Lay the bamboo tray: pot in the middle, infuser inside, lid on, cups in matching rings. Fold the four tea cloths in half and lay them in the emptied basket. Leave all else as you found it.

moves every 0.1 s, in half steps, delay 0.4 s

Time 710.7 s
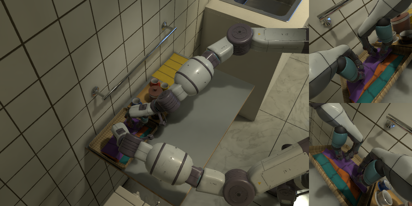C551 R467806459478597504404478517011t521542653i530573654m506574654e591726523 L450806439488597519554522419010t521457654i530427654m506427654e571774363

R515486506499504494500t501495500i500505500m500505500 L505482491496498499500t500506500i500495500m500495500e496486486
R511488504t501498500i500502500m500502500 L503486493496496499500t500502500i500498500m500498500
R509492503499502496500t500495500i500505500m500505500 L503490493t500504500i500495500m500495500
R507496503t500495500i500505500m500505500 L502494498t500505500i500494500m500494500
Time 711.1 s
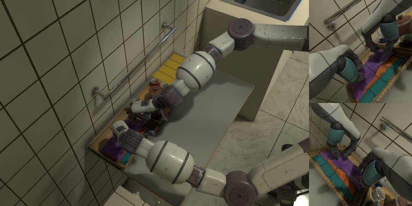C551 R470802461481598504404480520016t521540653i530576654m506576654e592722527 L451801437489598516557519420015t521460653i530424654m506424654e570772360

hold
L500498500
hold
hold
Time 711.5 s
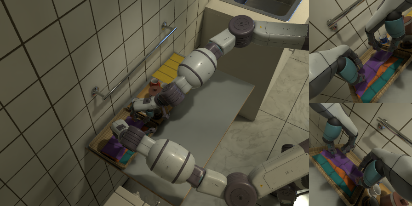C551 R474799462484599504404484523025t521535653i530581654m506581654e592720529 L452797435490599512559516421024t521464653i530420654m506419654e570770358

R508486501500502500500 L504488499500498498500
R515472504500504500500 L510474501
R526452508498506498500 L521452503498496498500
R537440515499506496500 L529442508498494498500
